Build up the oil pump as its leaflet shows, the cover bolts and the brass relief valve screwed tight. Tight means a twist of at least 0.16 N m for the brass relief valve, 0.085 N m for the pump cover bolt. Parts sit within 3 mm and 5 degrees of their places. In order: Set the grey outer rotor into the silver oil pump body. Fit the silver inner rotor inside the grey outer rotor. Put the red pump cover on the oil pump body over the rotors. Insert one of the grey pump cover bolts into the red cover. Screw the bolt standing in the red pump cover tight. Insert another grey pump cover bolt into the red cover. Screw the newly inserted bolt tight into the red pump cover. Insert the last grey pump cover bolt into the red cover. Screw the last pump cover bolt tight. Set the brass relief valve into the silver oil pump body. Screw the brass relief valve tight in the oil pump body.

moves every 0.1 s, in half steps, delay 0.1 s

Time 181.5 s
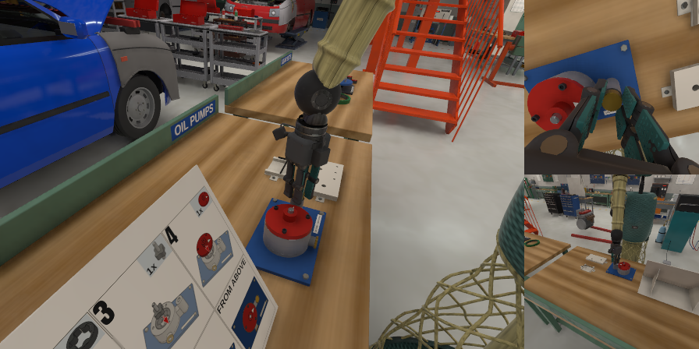C533 R528593385500600500581500559025e576426386

R500500500500550500500
R500500500500552500500
R501500498500536500500
hold
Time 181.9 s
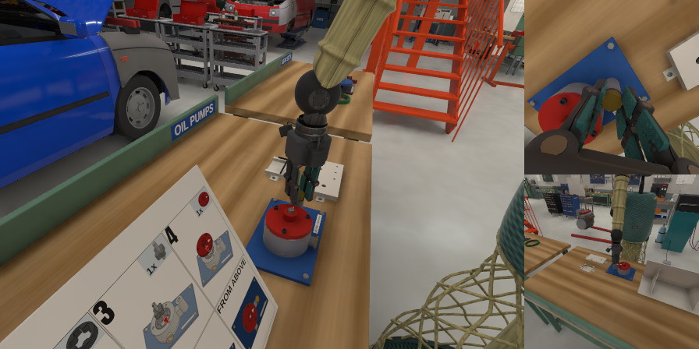C533 R528593385500600500595500530025e576426381

R500500500500504500500
hold
R500500500500502500515
hold
hold
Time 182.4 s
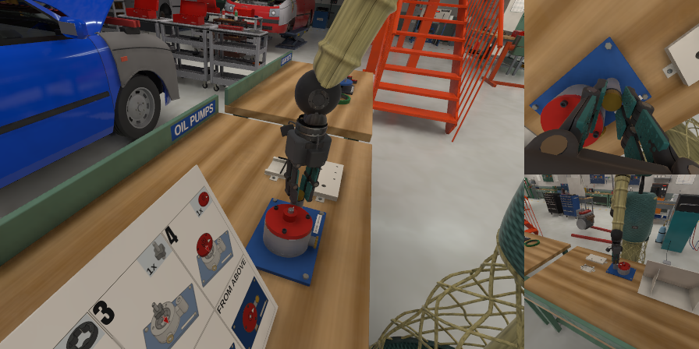C533 R528593385500600500596500529033e576426381

hold
hold
hold
R500496500500500500510
R501482498
